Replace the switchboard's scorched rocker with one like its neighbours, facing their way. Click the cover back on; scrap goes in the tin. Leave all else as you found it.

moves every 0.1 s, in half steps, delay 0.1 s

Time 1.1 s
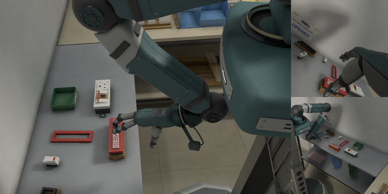C545 R487655363453588503413453514096t515488623i521606624m504606625e475559369

hold
B498500497
B494500488
B489500476
B483501463
R501500501 B478501452
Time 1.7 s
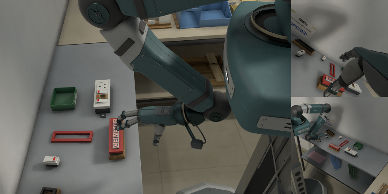C545 R491655368453588506414453520096t515488623i521606624m504606625e480559374

B473501443
B469502435
B466502427
R501498501 B464503423
B463503421
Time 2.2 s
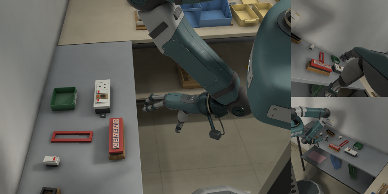C545 R512655383456588517422453540096t515488623i521606624m504606625e503559392

B462503420
R501500499500500500500 B463503422
B464503425
B467503430
B470502437
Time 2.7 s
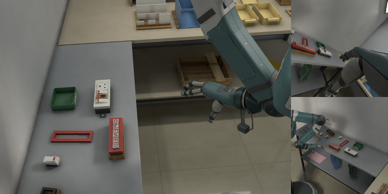C545 R538655393462588528435453559096t515488623i521606624m504606625e528559403

B474502445
B478501455
B484501466
B489501477
B495501488
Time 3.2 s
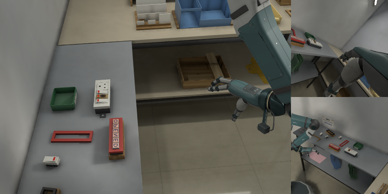C545 R556655395467588534446453569096t515488623i521606624m504606625e550559407

R497500500 B503501491
B513501482
R497502503 B522500464
B531499447
R502502504 B539498435
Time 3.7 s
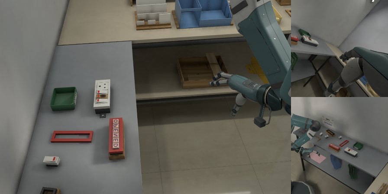C545 R557655406470588537452453574096t515488623i521606624m504606625e554559419

B545497428
B548497422
B549496421
B548496423
B545497429
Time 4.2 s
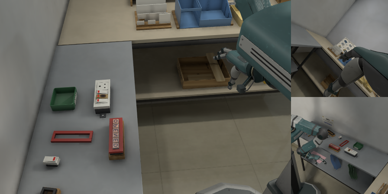C545 R565655436480588543471453583096t515488623i521606624m504606625e563559446

B539497439
B532498449
B523498463
R500498497 B513499480
hold
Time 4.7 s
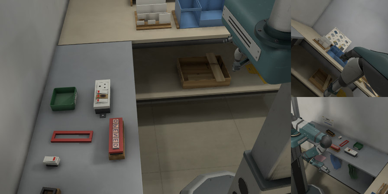C545 R576655458488588546487453587096t515488623i521606624m504606625e577559470

R498498496
hold
hold
hold
hold
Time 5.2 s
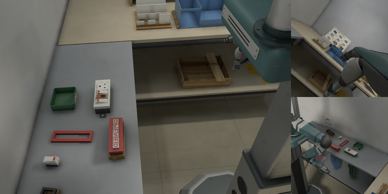C545 R576655459488588546487453587096t515488623i521606624m504606625e578559471

hold
Rm500499500 B500500500
Ri498500500m500488501
Ri496500500m500457488
Ri495500500m501442464
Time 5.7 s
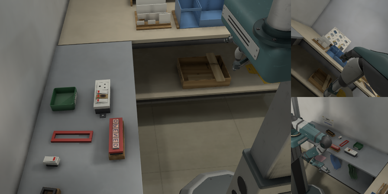C545 R576655458488588546487453587093t515488623i519605624m504587624e578559471

Rm502458455
Ri498500500m502481466
Rm501496486
Rm500498493
Rm500500495
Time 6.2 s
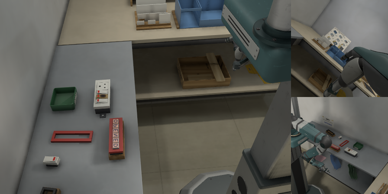C545 R576655458488588546487453587072t515488623i516605624m506544579e578559471

R493498499499496499500t500501500i500499500
R476496497498488496500
R459492492500480494500t500505502i500495502
R444490490498474493500t500501500i500499500
R433488491497468492500t500502501i500499501
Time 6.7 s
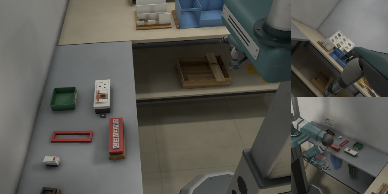C545 R568654457486589543474454585066t515491624i516602625m506544574e568556470

R422486489497464489500
R411484485498460487500t500502501i500498501
R403484482498458487500
R396486481498456487500t500504501i500494501
R391486480499456486500t500518503i500480503m500500498
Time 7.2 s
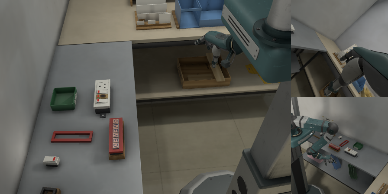C545 R545650453482592536441461571063t515493625i516599626m506544574e544541459

R389486480501458484500t500504500i500497500m500499500
R381486479501458484500t500499499m500500501
R376488477501458484500t500504500i500496500m500500499
R371488476502460483500t500498499i500501499m500500501
R370490474502462483500t500500499i500500499
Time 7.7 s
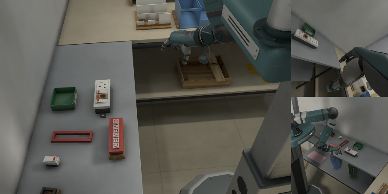C545 R517648449483594531416470545050t515502626i516590627m506544573e529525444

R370492474502464483500t500498499i500504499m500500501
R370496474503466484500t500513501i500487501m500500498
R370498474505468483500t500502500i500499500m500500499
R368500473503470481500t500508500i500492500m500500499
R370502471503470481500t500496499i500505499m500500501
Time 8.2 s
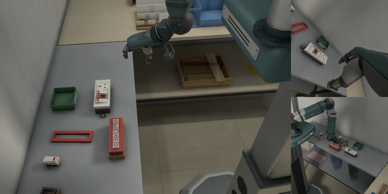C545 R483647443489595530402484515044t515506625i516587626m506543573e521512426

R377506472505474483500t500507500i500494500m500500499
R390508476503476484500t500496499i500504499m500500501
R410508481504482487500
R435508485502488491500
R460504488501492496500t500498500
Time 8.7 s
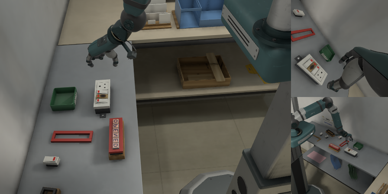C545 R454649437497595531400499493047t515504624i515589625m506543574e516516416

R483502492
hold
hold
hold
R500502500
R500514500e500514500
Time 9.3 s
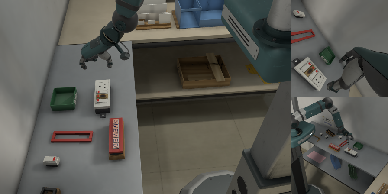C545 R452649437497595532400500492048t515503624i515589625m506543574e515517415

R501530501e500530500
R503546500e500544500
R500554500e499552501
R500552500e497552500
R500542500e500542500
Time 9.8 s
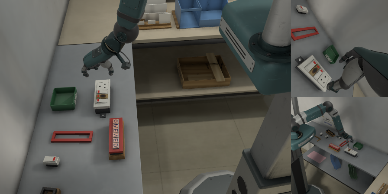C545 R452659437497595532400500492048t515503624i515589625m506543574e515526415

R500538500e500540500
R500538500e500540500
R500540500e500540500
R501536499e501536499
R503524500e504526498
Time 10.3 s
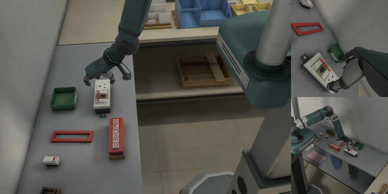C545 R452670437497595532400500492048t515503624i515589625m506543574e515537415

hold
hold
hold
R500502500
hold
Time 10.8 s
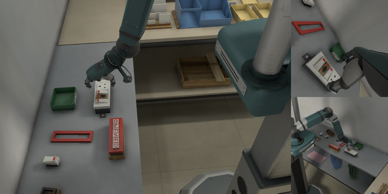C545 R452672437497595532400500492048t515503624i515589625m506543574e515540415

R499506501
R500518503
R499532504
R497544506
R497548506501500499500t500505500i500494500
R500540503
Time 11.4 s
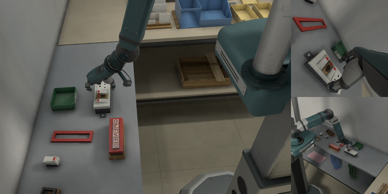C545 R451679438497595532400500492048t515504624i515589625m506543574e514548416

R501528501i500494500
Rt500504500i500494500
Rt500504500i500495500
Rt500504500i499500500
Ri500495500
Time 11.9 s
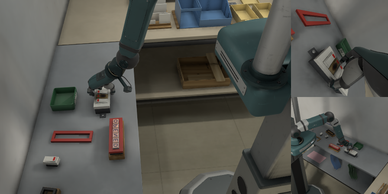C545 R451684438498595532400500492038t515510624i515583625m506543574e513552416

Rt501522497i502476496m500500498
R500500500t503540490i505459488m500500497
Rt504548485i506453482m500500497
Rt504547485m500500497
R501496499500500500500t504549483i505452481m500500497
R501486499t504548483m500500497
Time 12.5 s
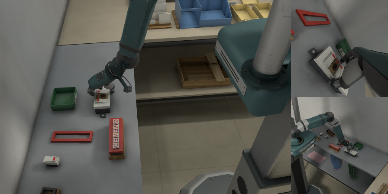C545 R451684438498595532400500492034t515513624i515581625m506544570e513552416

R500478500i506451481m500500497
R499468499
R501470501m500500497
R500470508500502500500
R503472524500506503500m500500497
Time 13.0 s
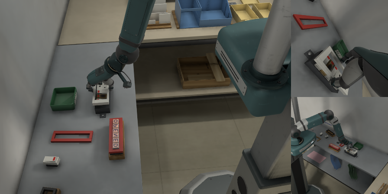C545 R451678438498595532400500492034t515514624i516581625m506544566e514547416

R503472551500512508500
R505478578501518511500
R506486595498522511500m500501499
R505494602498524509500
R504498606496524504500
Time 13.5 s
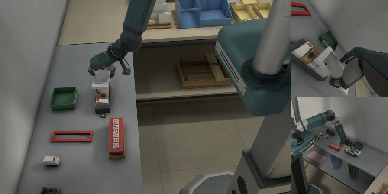C545 R452673455495595532401492507034t515514624i516581625m506544563e517544423

R504502606493524499500
R506508607490524493500
R504522598490520491500
R503546578491516492500
R503562554493510493500
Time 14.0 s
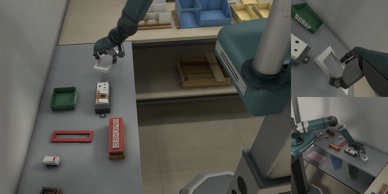C545 R453676481505597524404498527034t515514624i516581625m506545563e522551435

R504562528497506497500
R502550510
R501538501
R500526500
R500514500
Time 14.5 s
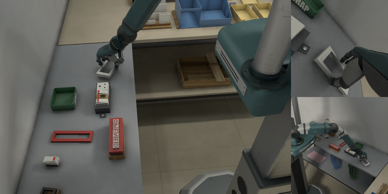C545 R454690486508597522405501530034t515514624i516581625m506545563e523568438

hold
hold
Rt504541488i505456486
R500500500t501518497i501480497
Rt500499500i501501500
Rt500498500i503503501
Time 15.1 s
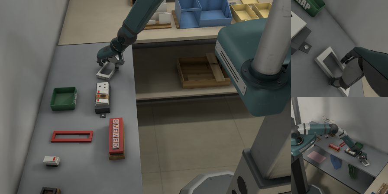C545 R453691486507597522405500530035t516513625i513581625m506545563e523570438

Rt500497499i502505500
R500498500t500487499i501513500m500499504
R500486500t500489499i500514499m500498507
R501468499t500495500i499506500m500499508
R501450496t500501500i499496500m500500506
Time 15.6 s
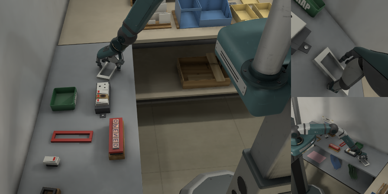C545 R453690486507597522405500530052t515501624i516595625m506543567e523569438

R501440487501498501500t500505501i500493501m500501505
R499436462504492504500i500495500
R499442435507488507500t500507501i500496501
R500462414509484508500t501521499i501481500m500500498
R499484402509482508500t500503500i500497500m500500501
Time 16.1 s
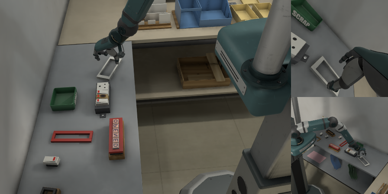C545 R453675479503597526403496526045t515506625i515589626m506544574e522551435

R498498398506480505500t500498500i500500499m500500501
R499502397504480501500t500499500i500500499m500500501
R497502395501480496500t500502500i500497500
R496504397501478493500t500499500i499500500
R494504403500480492500
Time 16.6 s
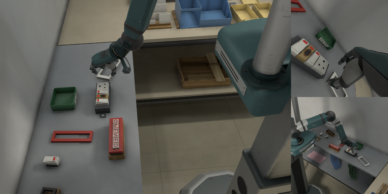C545 R453673453495595530401492508033t515514625i516580625m506544574e518544424

R495506412498482490500i500502500
R496504429498486490500
R499504450498488493500
R497502473
hold
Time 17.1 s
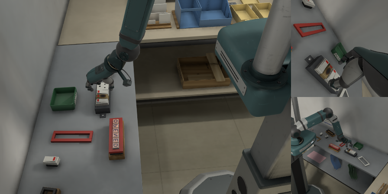C545 R452674433497596530400500492037t515511625i515582626m506544574e514542413

R500500497499500499500
hold
R500500500500500500500
R500502500
R501518501
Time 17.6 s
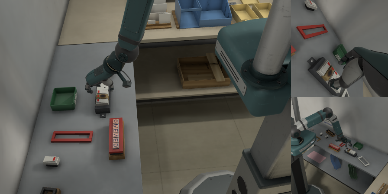C545 R452675432498596529400500492037t515511625i515582626m506544574e514542413

R503534500t500505500i500496500
R501542501
R500538500t500505500i500495500
R500522500t500504500i500495500
Rt500504500i500494500
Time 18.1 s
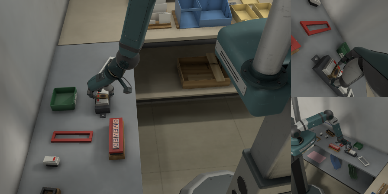C545 R452683432498596529400500492030t516516625i515578626m506544574e513550414

Rt500504500i500494500
Rt500501499i500498499
Rt501518496i502481496m500500498
Rt503535489i505465488m500500497
Rt505546481i507455479m500500497
Rm500500497
Rt503546480i503454477m500500497
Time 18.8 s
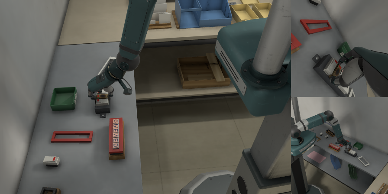C545 R452683432497596529400500492023t517520624i518574626m506544571e513550414

R501488499i506454478m500500497
R501476501m500500497
R500464500
R500464500t506545480m500500497
R499466501
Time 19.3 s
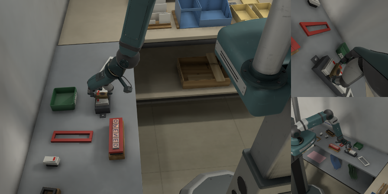C545 R452679432498596529400500492022t515521624i516574625m506544567e513546413

R493466502499500501500m500500497
R476464503499502507500
R453466504498506517500
R427474507497508524500m500501499
R411488509496508529500
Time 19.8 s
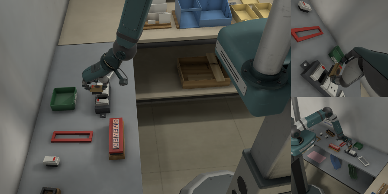C545 R447670432493596529400494494022t515521624i516574625m506544564e514541413

R404496508493510526500
R404502508491510522500
R408508509491508516500
R420514508492506512500
R442520504493506507500
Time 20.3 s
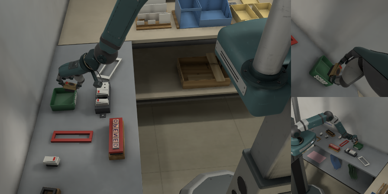C545 R422669435476594524403475503023t515521624i516574625m506545563e511554412

R469524502495504506500
R489516501
R497506500
hold
hold
